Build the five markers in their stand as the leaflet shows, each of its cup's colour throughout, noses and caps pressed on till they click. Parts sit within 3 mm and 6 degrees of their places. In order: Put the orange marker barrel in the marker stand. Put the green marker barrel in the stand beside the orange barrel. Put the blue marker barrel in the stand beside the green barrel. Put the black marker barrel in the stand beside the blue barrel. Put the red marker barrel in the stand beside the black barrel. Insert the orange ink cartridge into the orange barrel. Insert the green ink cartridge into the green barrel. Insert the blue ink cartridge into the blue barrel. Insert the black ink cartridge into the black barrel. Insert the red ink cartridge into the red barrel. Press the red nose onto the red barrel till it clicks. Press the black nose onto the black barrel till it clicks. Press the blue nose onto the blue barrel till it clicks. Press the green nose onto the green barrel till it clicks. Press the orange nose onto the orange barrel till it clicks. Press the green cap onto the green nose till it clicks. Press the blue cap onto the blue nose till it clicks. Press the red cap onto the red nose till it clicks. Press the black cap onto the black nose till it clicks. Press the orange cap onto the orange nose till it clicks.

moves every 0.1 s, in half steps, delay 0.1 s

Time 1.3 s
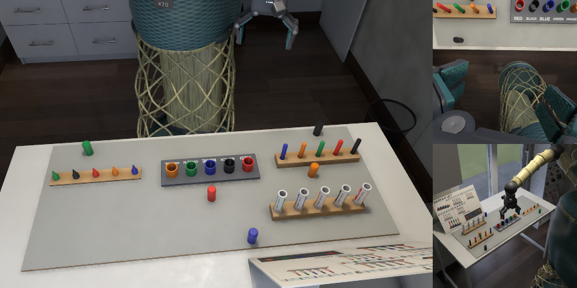C549 R535619438501600500401501517112e419531426

hold
B500500504
B500500515
B500500530
R504500502 B500500545
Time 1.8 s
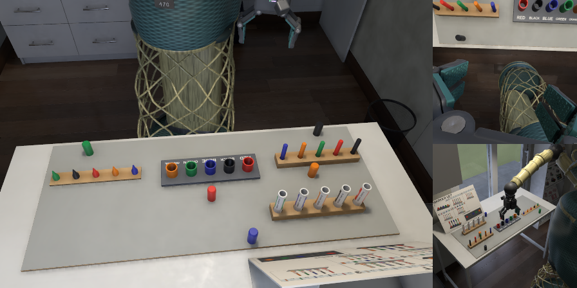C549 R538619440501600500401501514112e421531425

B500500556
B500500564
B500500570
R503500500 B500500571
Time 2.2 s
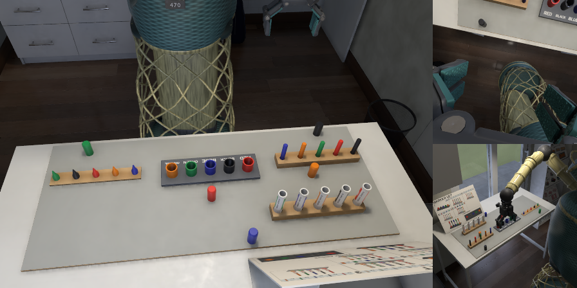C549 R556619454501600500400501497112e441531418

B500500570
B500500564
B500500556
R497500500 B500500544
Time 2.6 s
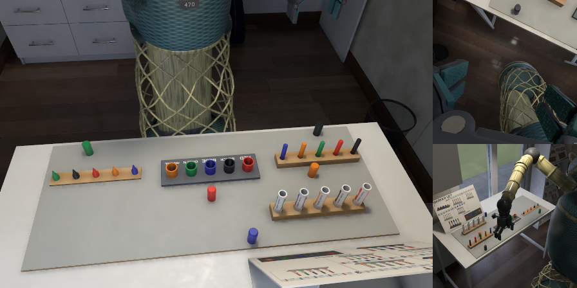C549 R573619473500600500403500476112e469531415

B500500530
R498498497 B500500515
hold
hold
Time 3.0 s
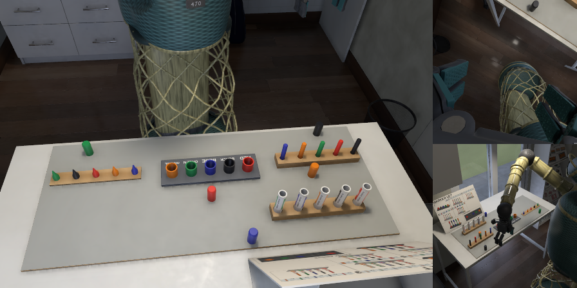C549 R578619480500600500405500469112e481531415

hold
hold
R499508478500502500460 B500500500
R496514451500504500460
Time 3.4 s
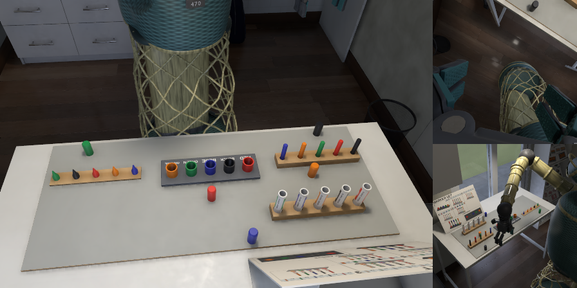C549 R578620480500600500405501469112e481531415

R494522428500504500460
R493528410500504500460
R494530405500504500465
R492530402500506500500
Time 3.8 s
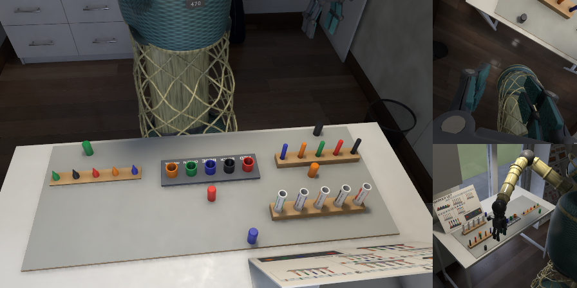C549 R577625463501600501404501472055e475535408

R492530399498506501500
R495530399498504501500
R494532400500504500500e467524475
R494532400499504498500e468526477
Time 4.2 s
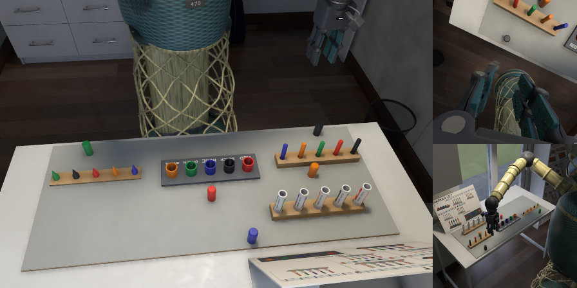C549 R576632440500600501403500476039e467543401

R492530399497504500500e472528479
R494530400498504501500e476528481
R494530400500506500500
R494530400499506498500
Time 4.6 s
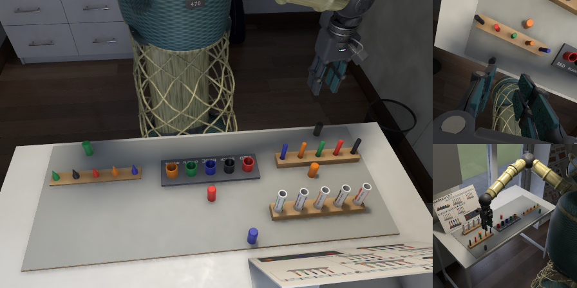C549 R574639418500600501402500479039e460549396

R494532400497504500500
R495530399497504500500
R495532399498504501500
R494532400500504500500
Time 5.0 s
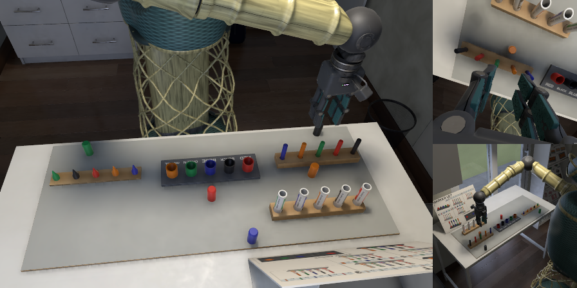C549 R572646396500600501402500483039e456556392

R495530399499506498500
R494530400
R495528402497504500500
R497528408497504500500
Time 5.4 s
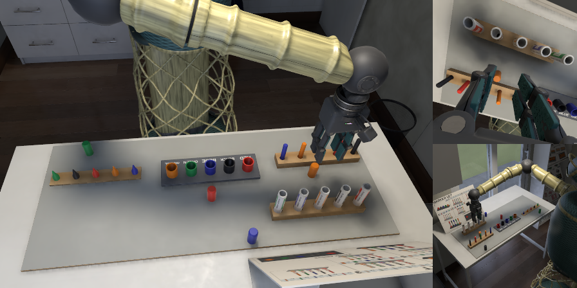C549 R571653374500600501401500486039e455565389

R497522425497504500500
R497518445497504500500
R497508470
R501502492500502500500
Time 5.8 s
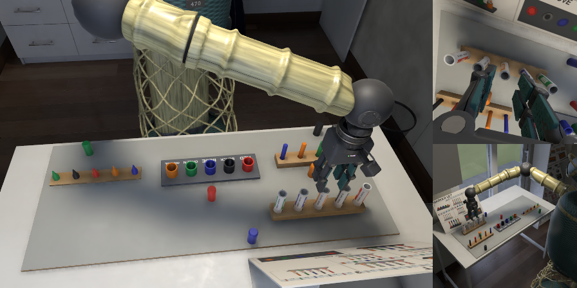C549 R570658358500600500401500489039e456571388

R501498502
hold
hold
hold
hold
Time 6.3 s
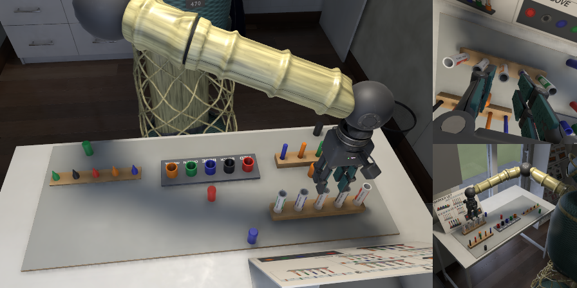C549 R570657358500600500401500489039e457572388

R501498502
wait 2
R501500502
hold
R501524502
R502568503499498498500
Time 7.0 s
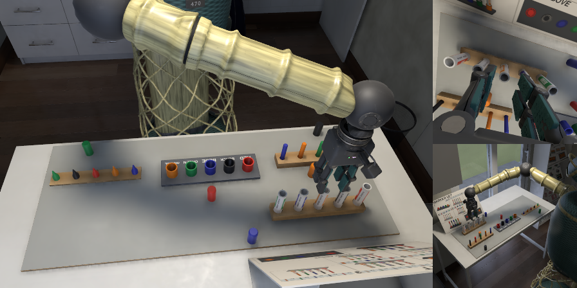C549 R570658358500600500401500489039e457572388

R502580503
R501546502
R501510502
R500498503
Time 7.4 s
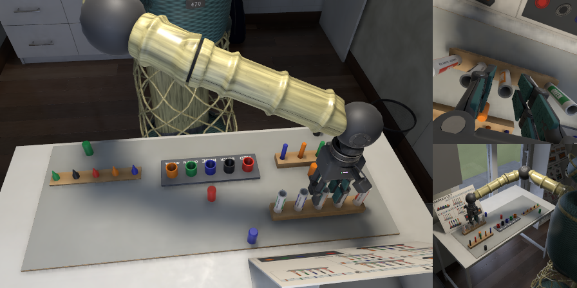C549 R570670358500600500401500489039e458578387

hold
R500500500502500499470
hold
hold
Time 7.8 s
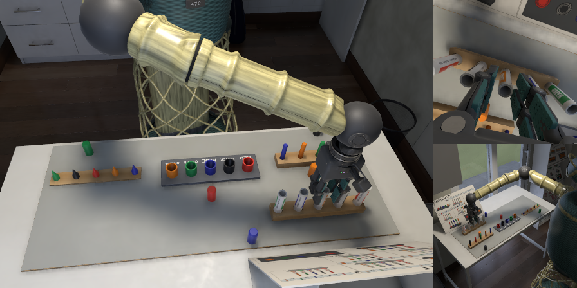C549 R570670359501600500401501489023e458578387

hold
R502496499
R500476500
R500452500
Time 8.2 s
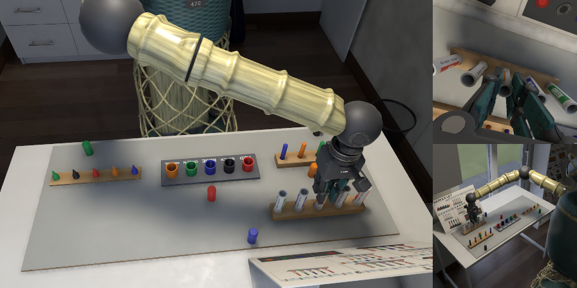C549 R570669359501600501401501489017e457578387

R498426501
R494412502
R484414505
R469426508
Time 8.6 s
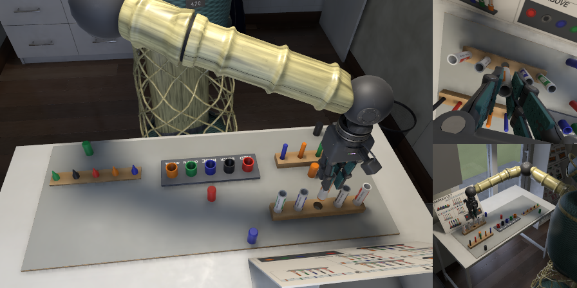C549 R569653359501600500401501489017e455571388

R448448514e448454501
R430470519e432462498
R415490523e415474496
R405504526501500502500e406486495
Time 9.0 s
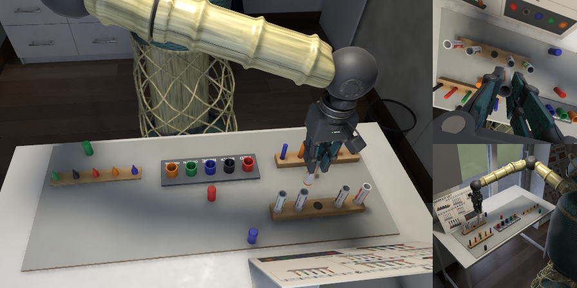C549 R557643362501600500401501489017e443561388

R399514528
R399516528
R399516528
R399514528
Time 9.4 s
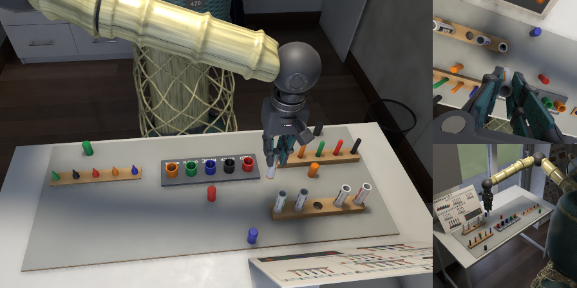C549 R535646368501600500401501489017e422558388

R399516528
R399516528
R400516526
R399516528
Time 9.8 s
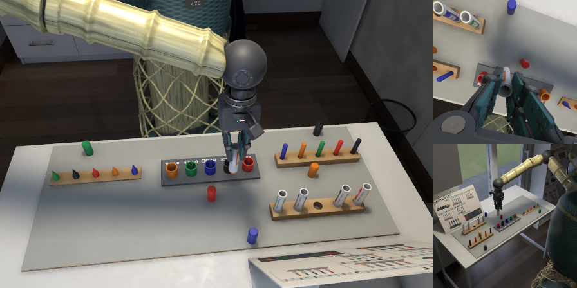C549 R513649374501600500401501489017e400558390

R400516529
R401516528
R405514526
R409514525
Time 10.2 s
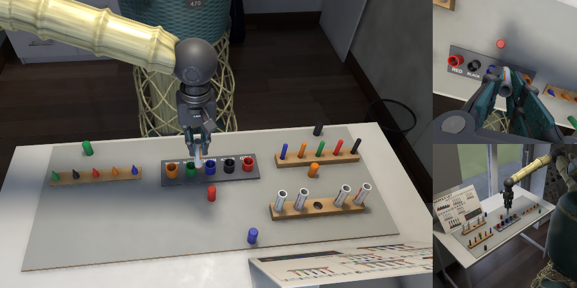C549 R491652380501600500401501489017e379559396

R424512521
R442510516e442518526
R470504510
R492502503
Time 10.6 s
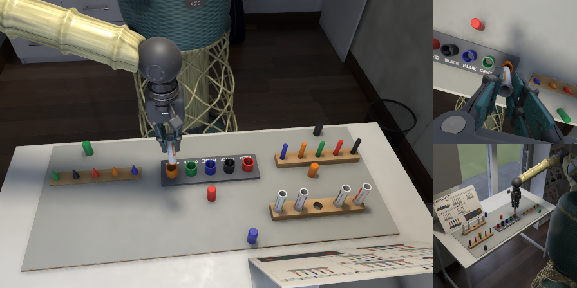C549 R476655384501600500401501489017e362562403

hold
hold
R502514499
R502530496
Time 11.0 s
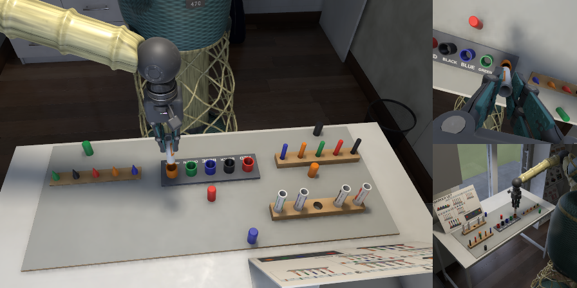C549 R476655384500600500401500489017e362563403

R502534496
R502528499
R501530502
R501534502
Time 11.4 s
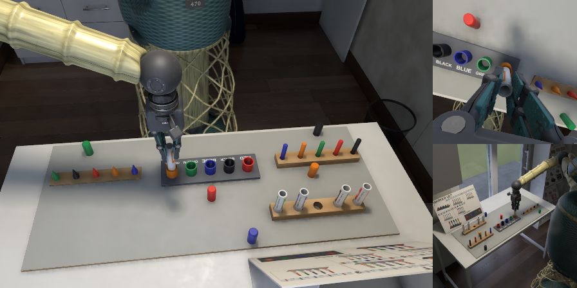C549 R476662384500600500401500489017e363565402

R502526499
R500516500
hold
hold
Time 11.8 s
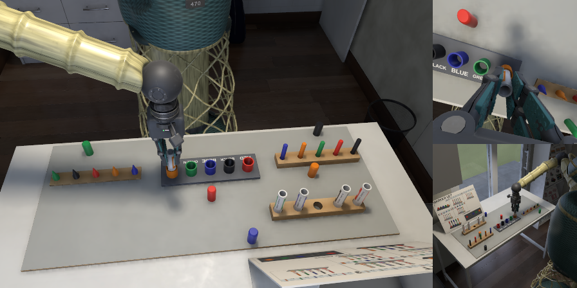C549 R476667383500600500401500489017e364568401

hold
R500500500501500502522
hold
R503500500
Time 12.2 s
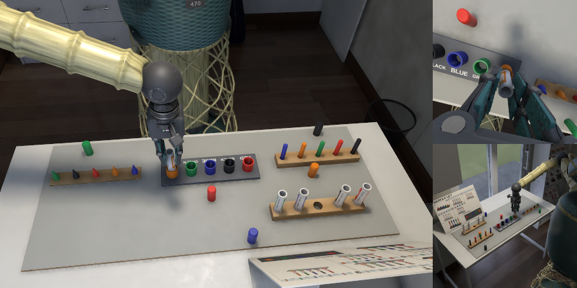C549 R476667383500600501401500489033e364568401

hold
R501496502
R500474500
R502450499
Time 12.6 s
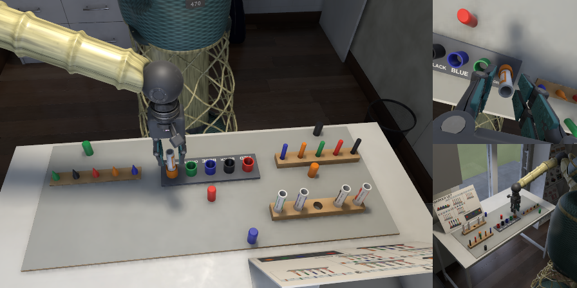C549 R476666383500600501401500489039e365567400

R512432496
R524428492
R539442486e528478491
R555466480500500500500
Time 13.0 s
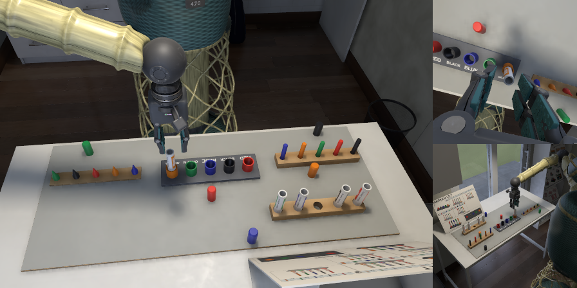C549 R479652382500600500401500489039e365561402

R575490470
R591506462
R600516461
R600520461
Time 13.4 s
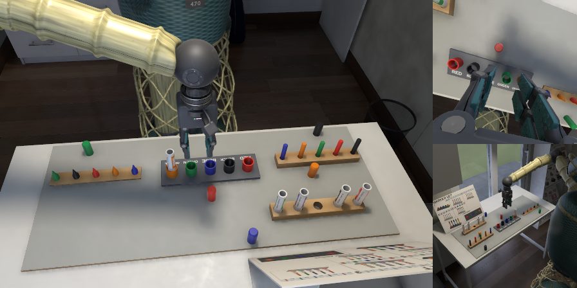C549 R497650375500600501401500489039e380559396

R600522461
R597522460
R599522459
R600522461
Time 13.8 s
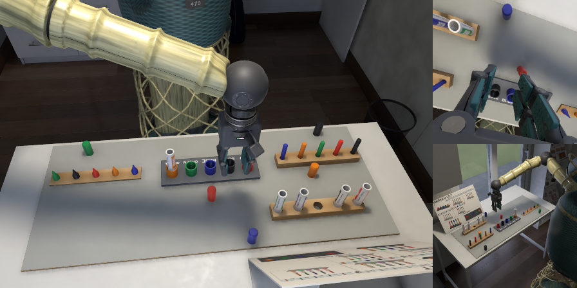C549 R518655366499600501401500489039e403561389

R596522461
R591522462
R576518469
R558514477
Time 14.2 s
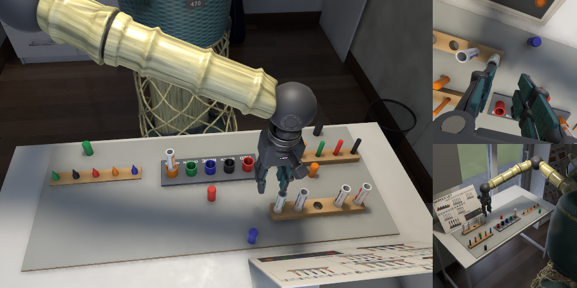C549 R539660358499600501401500489039e425566385

R530506487
hold
hold
R498500501499500498500
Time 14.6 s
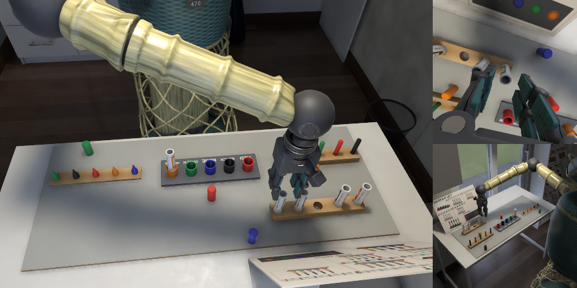C549 R544661356500600501401500489039e433569385

R500504500
R500530500
R499556498
R499546498
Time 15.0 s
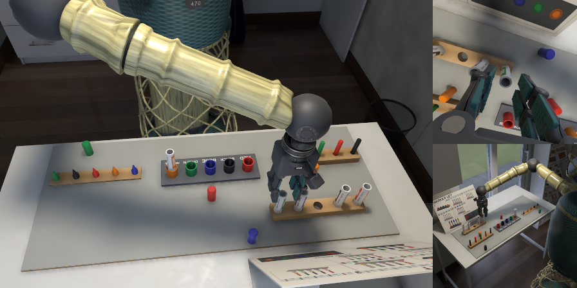C549 R544666356500600500401500489039e433570385

R502520499
hold
hold
R500500500500500500471
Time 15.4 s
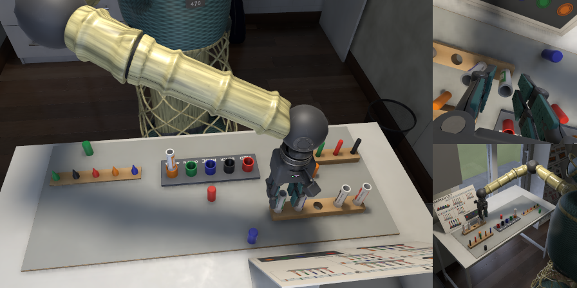C549 R544670356500600500401500489039e434574384

hold
hold
hold
R500496500
R500476500
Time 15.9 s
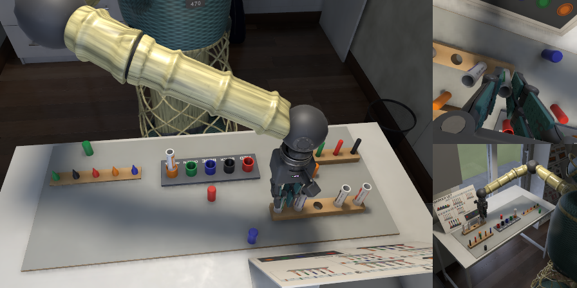C549 R544670356500600500401501489017e434574384

R498456501
R492450506
R481456511
R457464522
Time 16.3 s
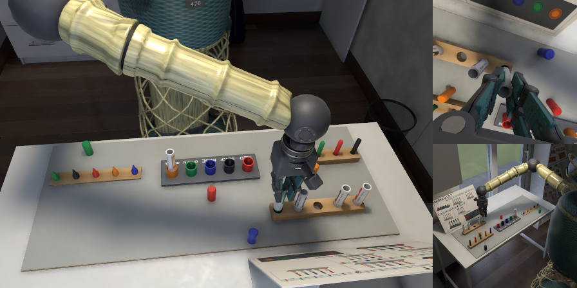C549 R544663356501600500401501489017e432570385

R433472534
R418480543
R410492549
R408498551
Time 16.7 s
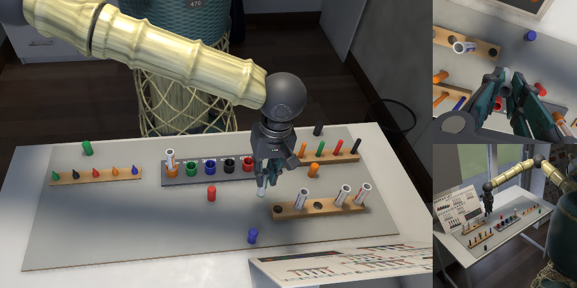C549 R530656363501600500401501489017e417563386

R408500551
R407498549
R407498549
R408498548e410500527
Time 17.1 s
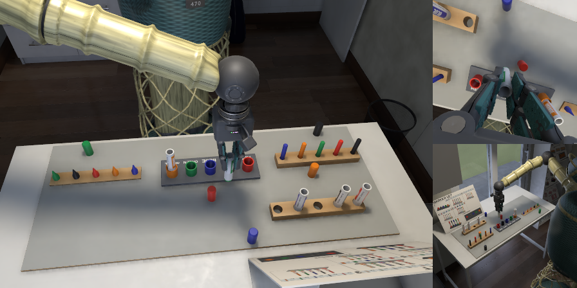C549 R510656374501600500401501489017e397560390

R414500546e416504527
R431500538e433504524
R450498530
R473500515
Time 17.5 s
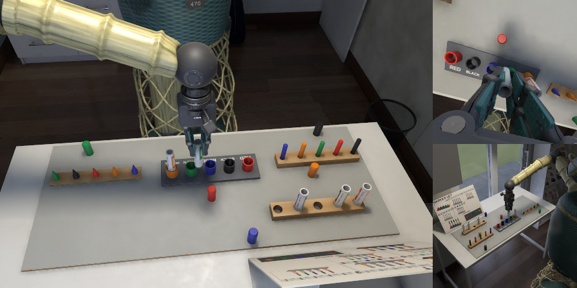C549 R492656383501600500401501489017e378561396

hold
R500500500
hold
R501502502
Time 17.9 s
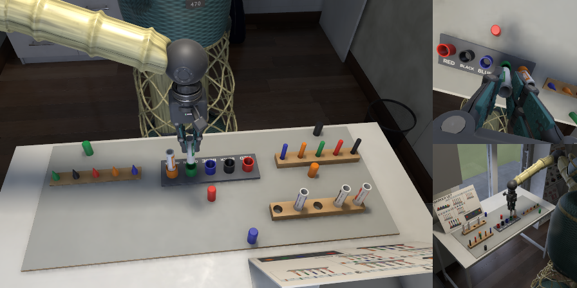C549 R489656385500600500401500489017e375561398

R500512500
R502524499
R503528500
R501526502
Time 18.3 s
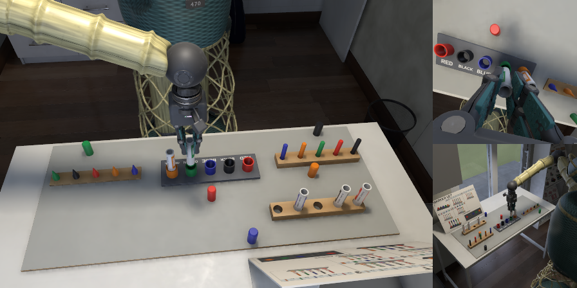C549 R489658385500600500401500489017e375562397

R500528500
R500532500
R501528502
R501518502
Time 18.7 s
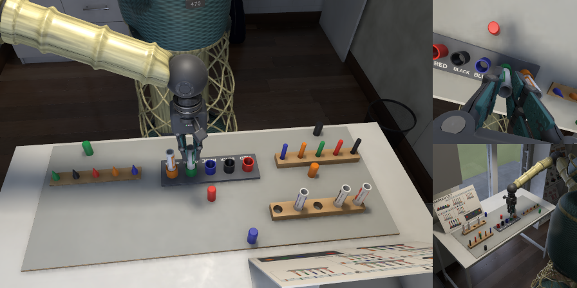C549 R489665385500600500401500489017e376565396

hold
hold
R500500500500500500522
hold
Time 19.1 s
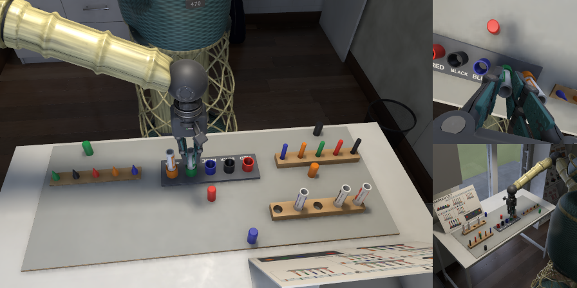C549 R489667385500600500401500489017e377565395

hold
hold
R501496502
R501476502
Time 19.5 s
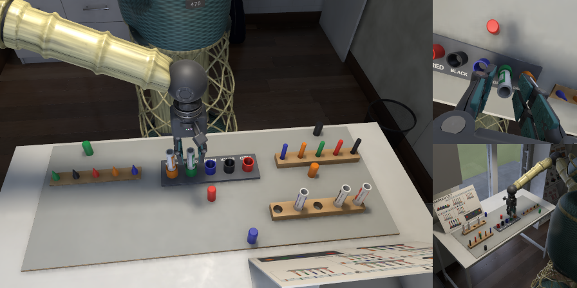C549 R489667385500600500401501489039e377566395

R503450500
R512432496
R524430492e512472503
R540444483e531478495
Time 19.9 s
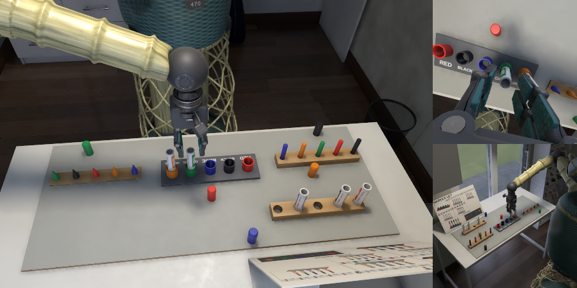C549 R490658385501600500401501489039e376561397

R553464478e549484486
R575486470e572494477
R591506462
R599518459
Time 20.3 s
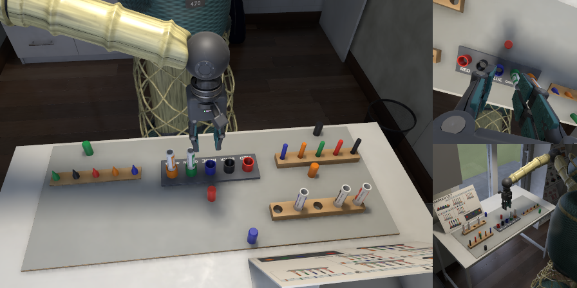C549 R501649380500600501401500489039e387557394

R602520460
R599522462
R597522460
R597524460
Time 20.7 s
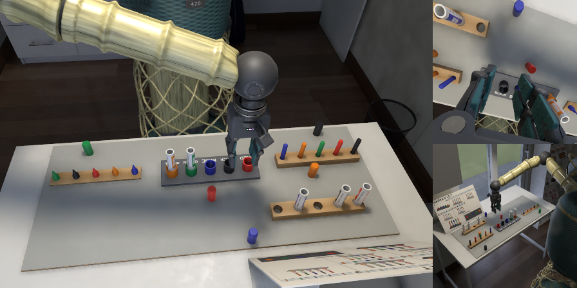C549 R523653371500600501401500489039e409560388

R599524459
R597522460
R593520464
R577518470
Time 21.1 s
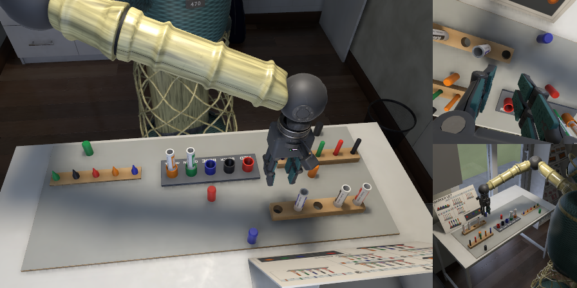C549 R544658362500600501401500489039e431566386

R555514477
R529508486
hold
hold
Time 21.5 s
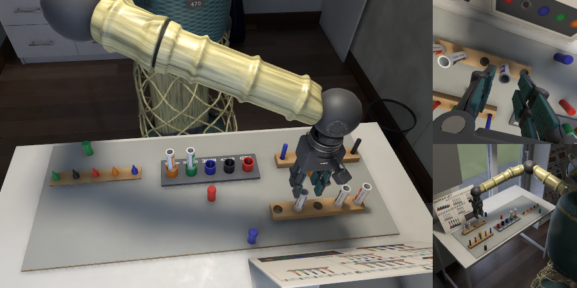C549 R557661357500600501401500489039e445571386

hold
hold
hold
hold
R499500498
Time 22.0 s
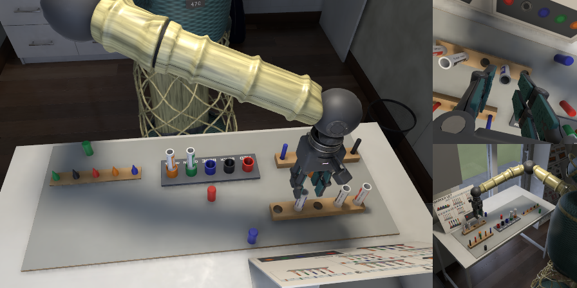C549 R557661357500600501401501489039e444571386

hold
hold
hold
R501532502
R501558502
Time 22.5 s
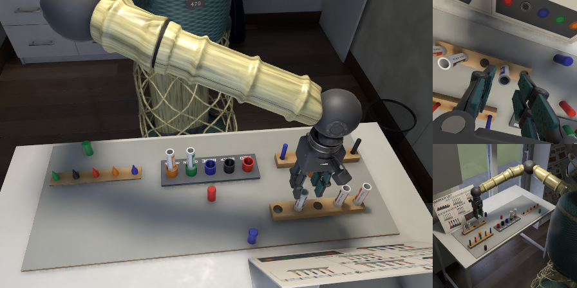C549 R557661357501600500401501489039e444571386

R501550502
R501518502
hold
hold
